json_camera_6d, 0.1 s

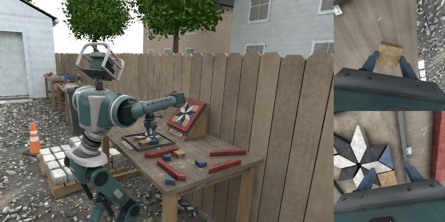R -111 180 1604, 6 97 25, 54 18 -82, 76. L -408 87 1875, -4 97 24, -100 -2 -8, 58. Base. Camera 623, 3 -97 -23
{"right": {"position": [-0.111, 0.180, 1.604], "rotation": [0.840, -0.187, 0.510, 0.539, 0.178, -0.823], "gripper": 0.076}, "left": {"position": [-0.408, 0.087, 1.875], "rotation": [0.076, 0.241, -0.968, -0.996, -0.022, -0.084], "gripper": 0.058}, "base": [0.000, 0.000, 0.000]}

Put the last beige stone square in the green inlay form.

{"right": {"position": [-0.063, 0.191, 1.567], "rotation": [0.841, -0.169, 0.514, 0.540, 0.184, -0.822], "gripper": 0.076}, "left": {"position": [-0.369, 0.096, 1.835], "rotation": [0.189, 0.245, -0.951, -0.981, 0.011, -0.192], "gripper": 0.052}, "base": [0.000, 0.000, 0.000]}
